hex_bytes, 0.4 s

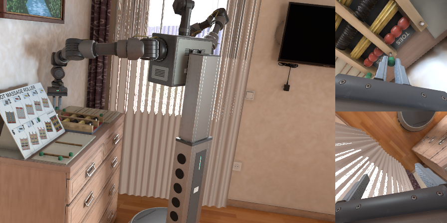R 154 253 2379, 0 100 0, -64 0 -77, 110. L -609 499 1838, 0 100 0, -91 0 -41, 17. Base. Camera 601, 3 24 97, 99 -11 0

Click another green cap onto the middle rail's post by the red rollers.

8008008008008008000008157F08AF800800800FFF800800800
